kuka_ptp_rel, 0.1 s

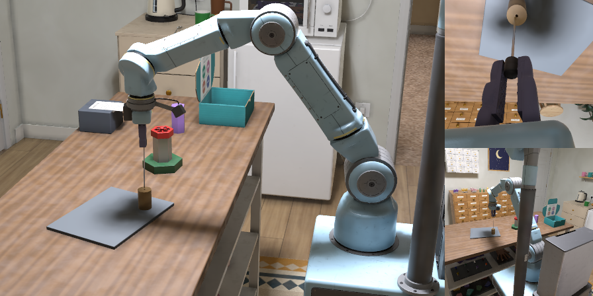R joints -5 30 -4 85 -20 77 -36, 606 21 1050, 0 0 -100, -26 97 0, 13. Torso joints 497. Base. Camera 94 1593 1700, 18 -91 -38, -98 -20 1

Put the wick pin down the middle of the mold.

PTP_REL {A1 1.49, A2 -0.11, A3 -0.18, A4 -1.33, A5 -0.60, A6 1.80, A7 -2.29}
GRIP(0.4)
